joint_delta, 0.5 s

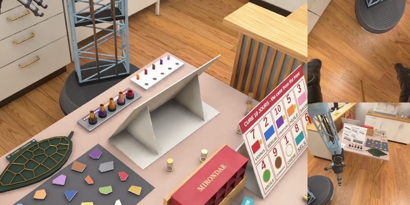R joints 74 45 9 126 -29 18 -104, 243 -430 1030, -7 9 -99, 43 90 5, 152, tips 0 -93 176, 30 124 157, 0 90 178, -30 125 157. Torso joints 787. Base. Camera 1976 -390 1982, -69 25 -68, 32 95 2

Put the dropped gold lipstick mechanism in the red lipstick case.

R441559474449624488678478t500516499i500500500m500484499r500500500 B500500500
